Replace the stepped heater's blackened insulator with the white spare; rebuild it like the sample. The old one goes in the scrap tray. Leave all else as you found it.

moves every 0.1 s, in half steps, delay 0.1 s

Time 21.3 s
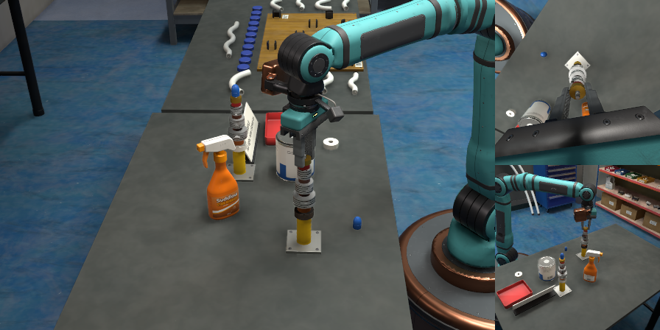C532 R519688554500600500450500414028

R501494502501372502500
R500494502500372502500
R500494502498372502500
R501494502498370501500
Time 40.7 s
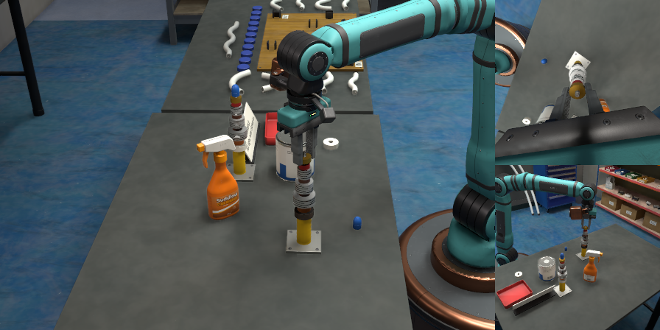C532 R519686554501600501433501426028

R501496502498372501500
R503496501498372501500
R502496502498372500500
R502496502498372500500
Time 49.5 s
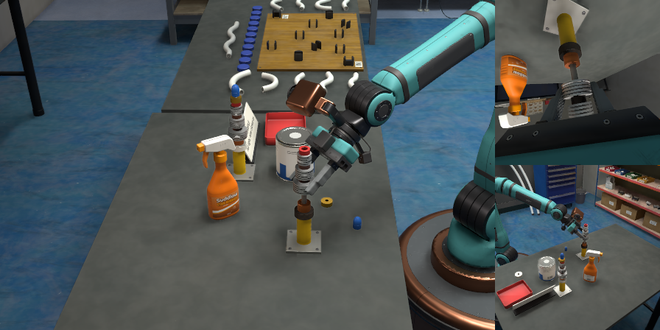C532 R516701552434562458554500416048

R503402503
R501408501
R501416501
R503432500
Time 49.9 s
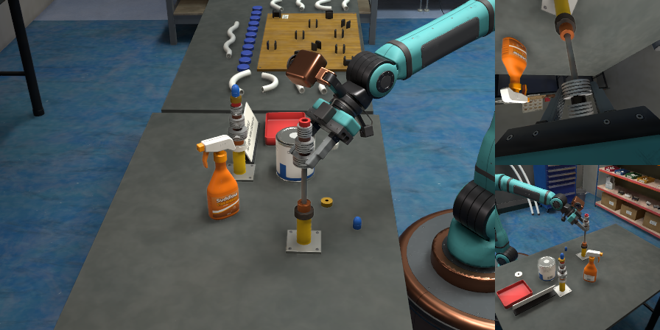C532 R516684553434562458554500416048

R504448496
R506468486500498500500
R510486473500494500500
R517506455500492500500
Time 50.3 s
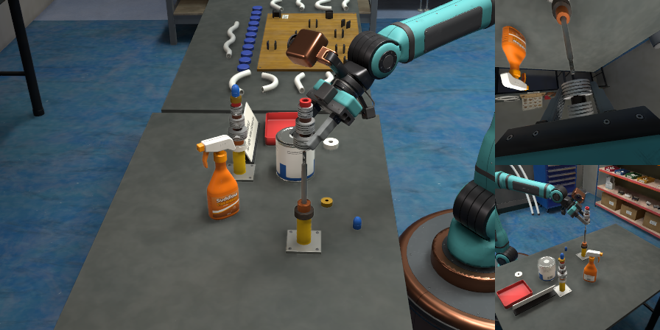C532 R517674552434562458554500416048

R522524440499490501500
R528546427499486501500
R530564421500484500500
R530580423500486500500
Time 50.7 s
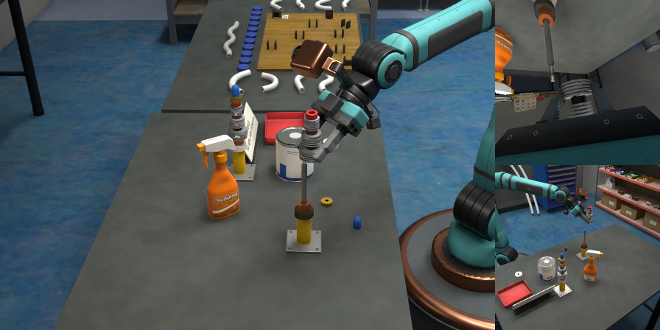C532 R520678541436562454559500419048

R529592426499488498500
R528600436497488500500
R527604444497488500500
R525608449500490500500
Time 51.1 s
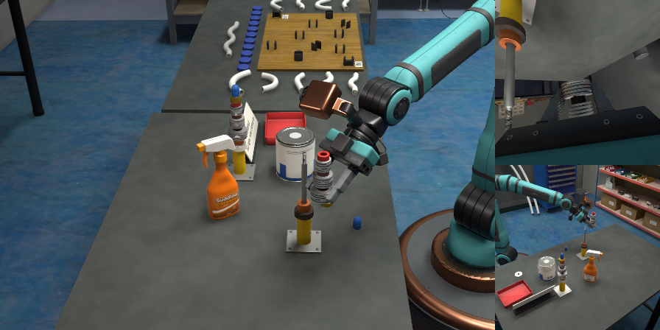C532 R525694527440562449565500424048

R524608451500490500500
R524608450500492500500
R524606450500492500500
R523600451500492500500
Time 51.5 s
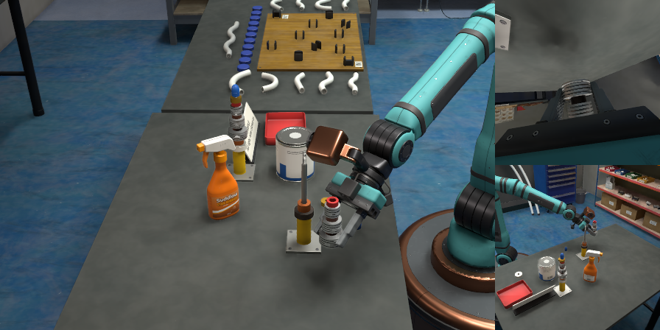C532 R529715518444562445570500428048

R519592459500492500500
R514578473
R509564488
R507544496
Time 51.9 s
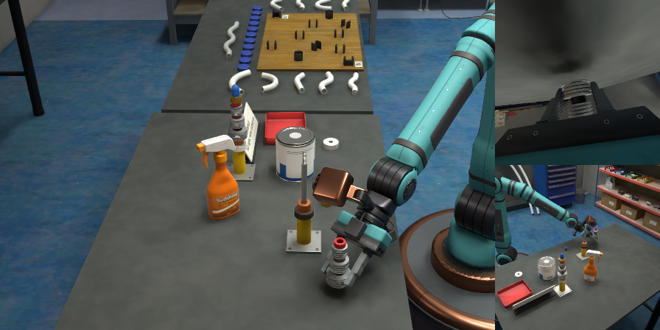C532 R532733510446562443573500432048

R504528500
R503512501
hold
hold
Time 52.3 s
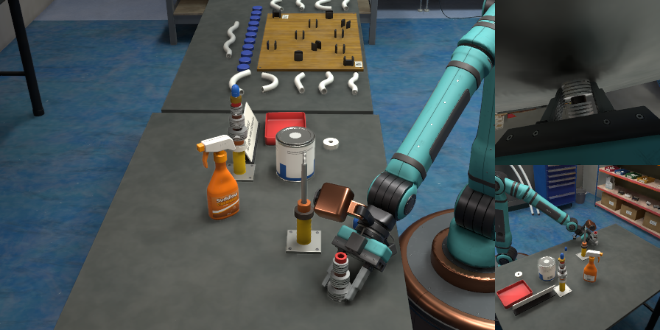C532 R532740509446562442573500432048

hold
R501502502500500500530
hold
hold
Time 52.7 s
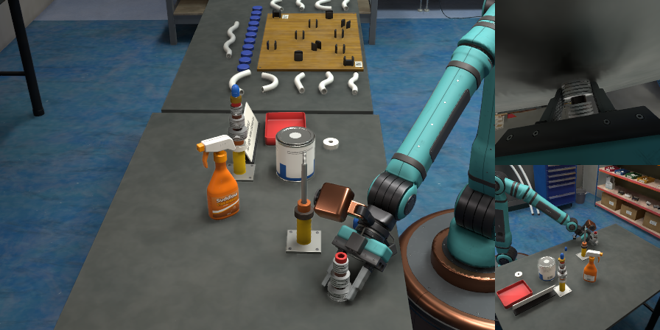C532 R532740509446562442573500432060

hold
hold
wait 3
R513496514
R523490528
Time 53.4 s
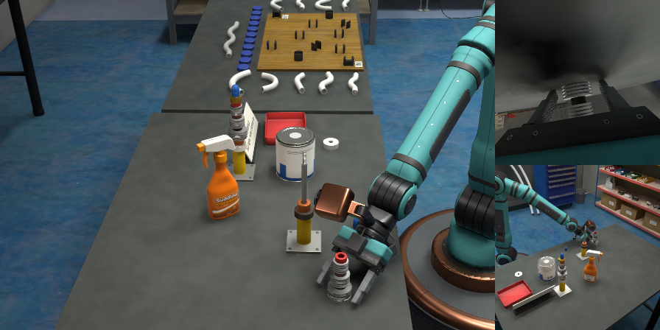C532 R532740509446561442573500432078

R541482550
R548474567500502500480
R539464586500504500500
R521456599500510500500
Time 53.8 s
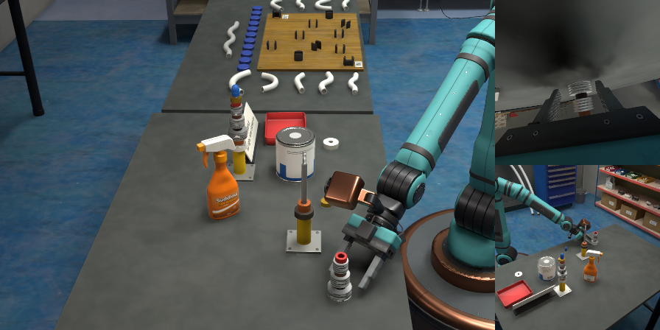C532 R539737518446561443573500431058

R501448607500514500500
R489446611500516500500
R477442611500518500500
R467440608502520499500
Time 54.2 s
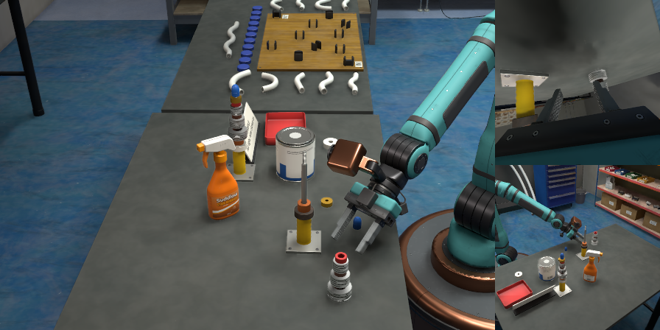C532 R539728537441561447567500426058

R456438599502520499500
R445442588500520500500
R440454565501518502500
R441468538501514502500
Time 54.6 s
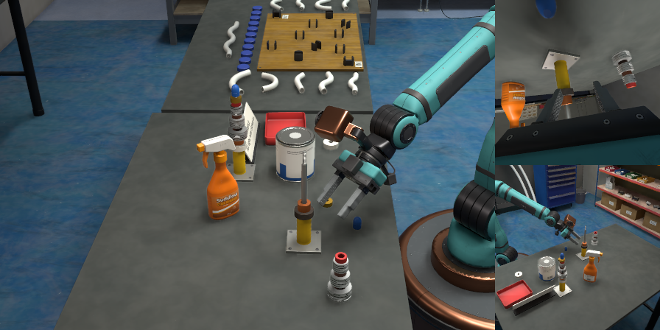C532 R531718555436561454558499418058

R442484505
R444496482
R449502474
R459502476
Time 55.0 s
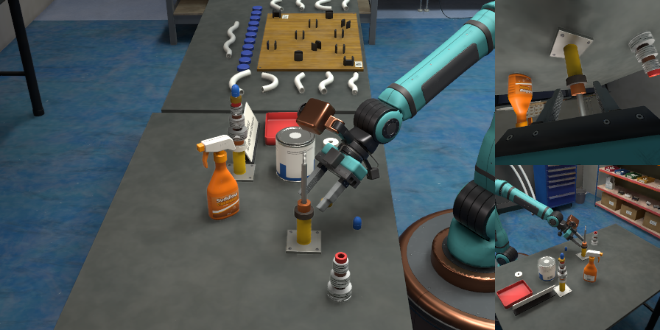C532 R521715555434562458554500416058

R476498484
R490498493
hold
hold
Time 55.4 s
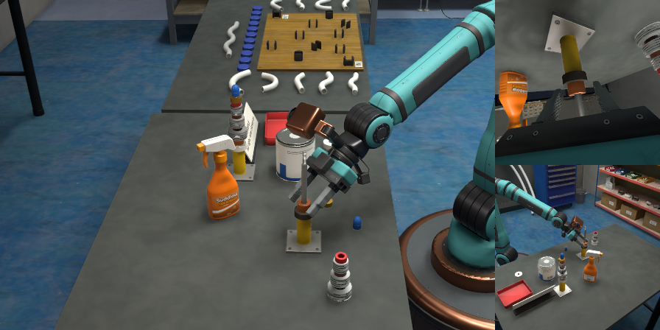C532 R516716552434562458554500416058

hold
R501498501500500500460
R501498501500500500460
R501498501500500500460
R501498501500500500490
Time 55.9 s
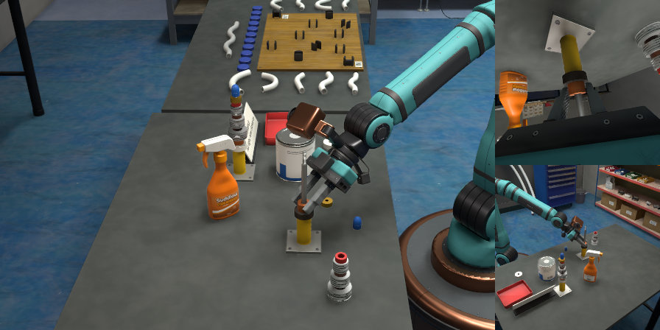C532 R516716552434562458554500416028

R501498501500500500490
R501498501500500500490
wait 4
R503480500
R501456501
R501422501
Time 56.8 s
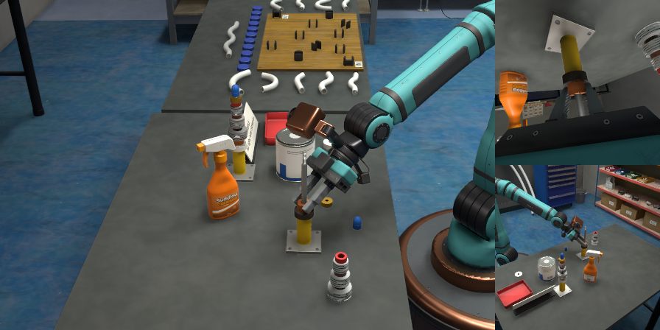C532 R516715552434562458554500416028

R501398501
R501384501
R501380501
R501384501
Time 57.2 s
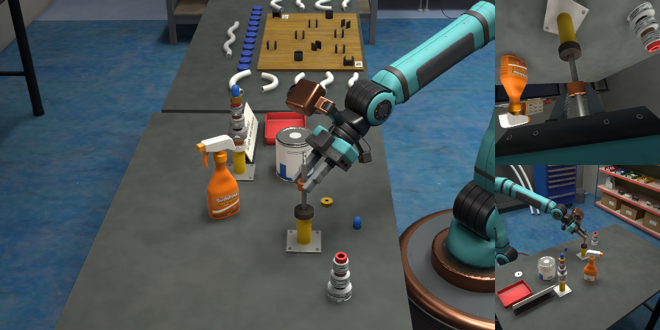C532 R516699552434562458554500416028

R501392501
R501408501
R503428503
R506456514499502501500
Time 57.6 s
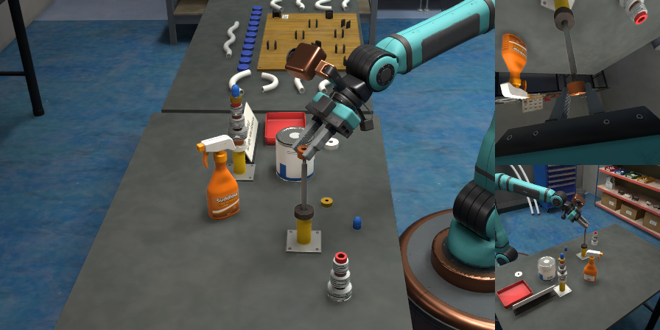C532 R516680552434562458554500416028

R511482531499506501500
R521506564500512500500
R528522592500520500500
R534532612500526500500
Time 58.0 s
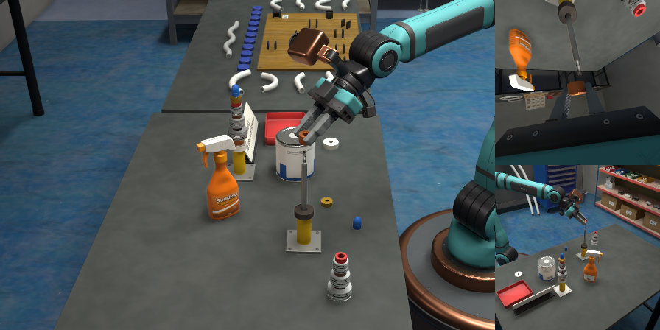C532 R518675558432561460551500414028

R534538621500532500500
R535540624503536500500
R535542625503538500500
R533544624503538499500
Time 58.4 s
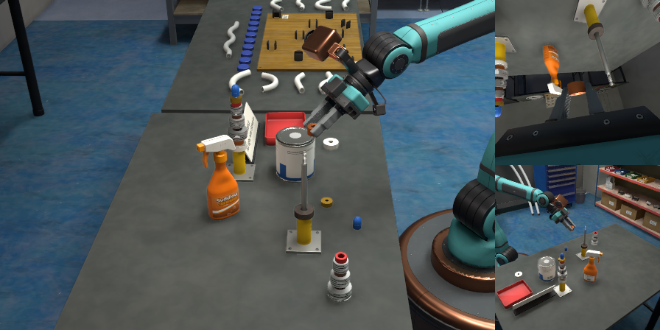C532 R524682579426561472534499406028

R530544625500540500500
R529546626500542500500
R529546627502544501500
R528548626503544499500
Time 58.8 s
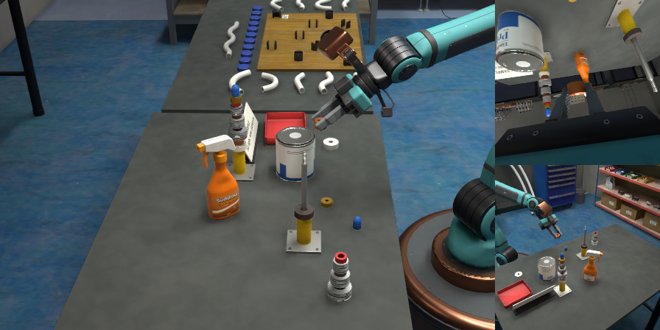C532 R529690601422561491511499401028

R528550626502544499500
R526552624502546500500
R528556623502546500500
R527558620502546500500
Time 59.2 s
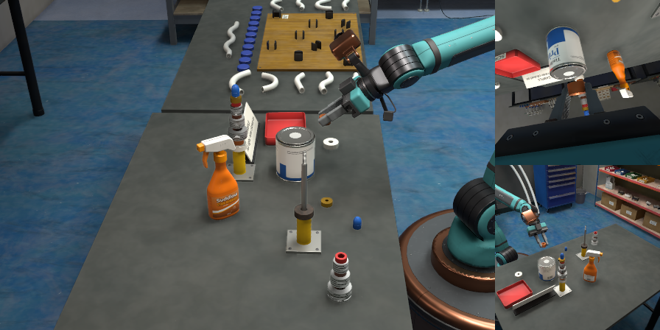C532 R534700624422562513484499401028

R527560618502546500500
R527564614502546500500
R527568611500546500500
R525576603502542498500
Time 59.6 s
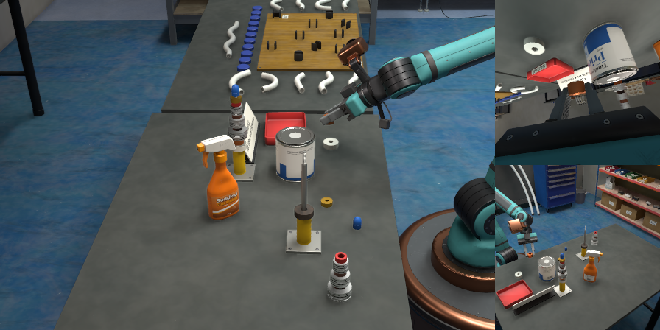C532 R538711646429561534457499410028

R523580591502536499500
R517574562502524499500
R512558536500514500500
R504534513
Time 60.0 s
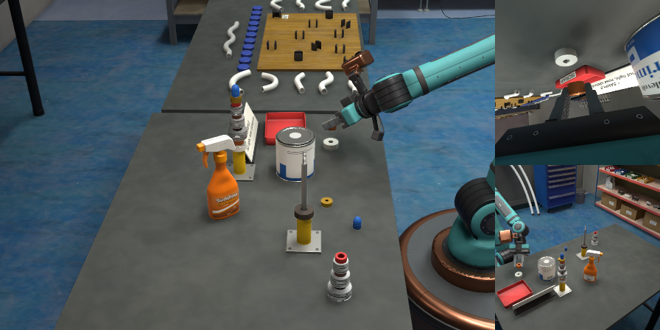C532 R542725662438561549438500422028

hold
hold
hold
hold
